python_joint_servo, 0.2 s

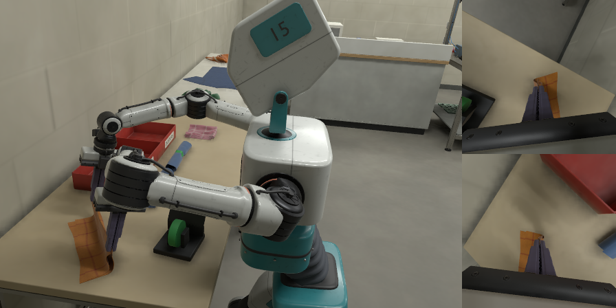R joints 99 17 -105 61 101 -69 -82, 638 -88 83, 21 14 -97, -79 -55 -25, 2. L joints 113 26 -115 104 93 -76 19, 483 134 82, 21 15 -97, 80 55 25, 2. Torso joints 293. Base. Camera 65 946 770, 11 -90 -42, -99 -15 5
right.servo_j([1.729, 0.290, -1.826, 1.058, 1.771, -1.213, -1.435])
right.gripper.move(0.002)
left.servo_j([1.970, 0.455, -2.010, 1.819, 1.618, -1.329, 0.337])
left.gripper.move(0.002)
torso.move(0.293)
base.move(0.000, 0.000, 0.000)

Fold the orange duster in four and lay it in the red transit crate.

right.servo_j([1.732, 0.311, -1.867, 1.102, 1.787, -1.201, -1.420])
right.gripper.move(0.000)
left.servo_j([1.958, 0.448, -2.023, 1.837, 1.628, -1.300, 0.368])
left.gripper.move(0.000)
torso.move(0.294)
